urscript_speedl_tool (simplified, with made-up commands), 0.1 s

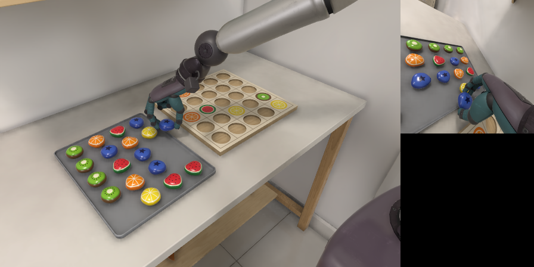R -90 450 606, -1 100 0, -99 -1 14, 36, tips 15 19 124, 24 69 126, 6 70 125, -10 41 58, -21 41 52. Camera 1256, 0 62 78, 100 0 0

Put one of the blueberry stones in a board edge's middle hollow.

speedl(in_tool([-0.224, -0.007, -0.010, 0.00, 0.00, 0.58]), a=5)
rq_move(199)
set_thumb([0.004, 0.010, 0.000])
set_index([-0.003, -0.009, -0.004])
set_middle([0.000, 0.000, 0.000])
set_ring([0.000, 0.000, 0.000])
set_little([0.000, 0.000, 0.000])
